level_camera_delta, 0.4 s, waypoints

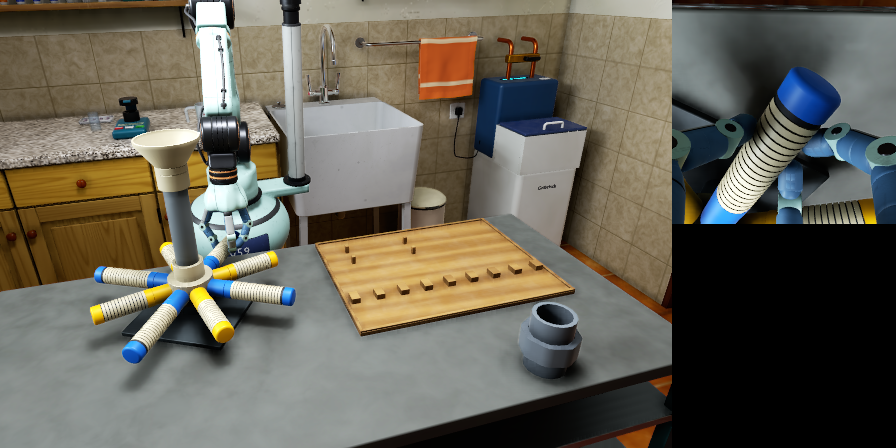R -251 523 967, -2 99 -11, 97 0 -23, 29, tips 0 -29 146, 13 14 142, -14 14 142. Base. Camera 594, -1 44 90, 100 2 0

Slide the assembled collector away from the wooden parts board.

R495499482500500500485t500533483i477478482m522479484 B500500500
